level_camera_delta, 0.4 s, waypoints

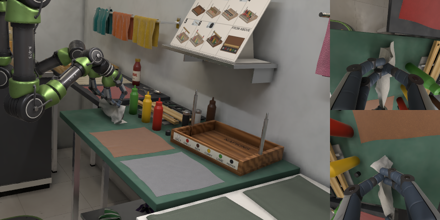R -166 442 1509, 20 97 12, -82 24 -52, 0, tips 0 -10 142, 12 -3 145, -12 2 143. L -255 442 1652, 21 97 13, 82 -24 52, 0, tips 0 5 141, 12 -7 142, -12 4 145. Base. Camera 532, 3 28 96, 100 -10 0

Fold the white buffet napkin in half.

R475525485496500507500t500514492i500485491m500490495 L475525485499500501500t500488493i500506498m500513491 B500500500
